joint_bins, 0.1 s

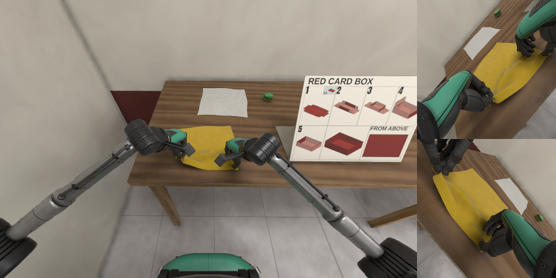R joints 21 30 -37 119 17 -77 28, 454 -89 815, 0 -2 -100, 95 30 -1, 22, tips 15 27 124, 21 66 125, 4 62 125, -13 62 122, -28 64 109. L joints 30 39 -41 122 26 -77 34, 459 97 854, 1 -1 -100, -95 32 -1, 0, tips 16 -39 124, 22 -51 126, 4 -46 125, -13 -47 122, -28 -49 109. Torso joints 255. Base. Head 0 42. Camera 131 0 1306, 66 0 -75, 0 -100 0

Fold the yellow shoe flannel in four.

128 128 128 128 128 128 128 9 128 128 128 128 127 128 128 127 128 128 127 128 128 127 128 128 128 128 128 128 128 128 0 128 128 128 128 128 128 128 128 128 128 128 128 128 128 128 128 128 128 128 128 128
